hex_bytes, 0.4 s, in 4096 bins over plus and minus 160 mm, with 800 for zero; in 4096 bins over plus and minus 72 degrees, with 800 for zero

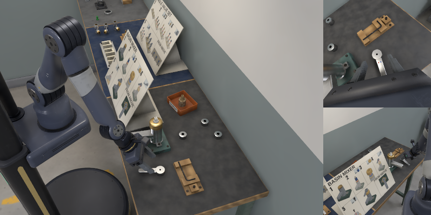R -44 931 668, 57 82 -3, -6 0 -100, 61. Base. Camera 1870, 0 69 72, 100 1 0

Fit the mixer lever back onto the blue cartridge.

8287FE91B800800800720800800800
